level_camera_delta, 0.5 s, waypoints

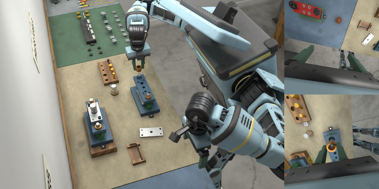R -57 1004 1167, -1 100 0, 95 0 30, 32. L 137 856 567, 0 100 0, -30 0 95, 110. Base. Camera 2060, -3 72 70, 100 4 0

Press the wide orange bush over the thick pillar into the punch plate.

R501542498500500500469 L500500500 B500500500
